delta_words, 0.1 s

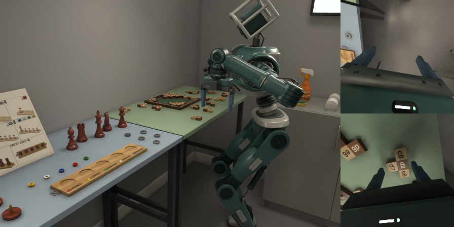R 319 538 2267, 0 100 -1, 74 0 67, 73. L 198 360 1213, 0 100 -1, 84 0 -54, 110. Base. Camera 1373, 1 31 95, 100 -2 0

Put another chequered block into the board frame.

R right 1 down 10 tipaway 0 B500500500
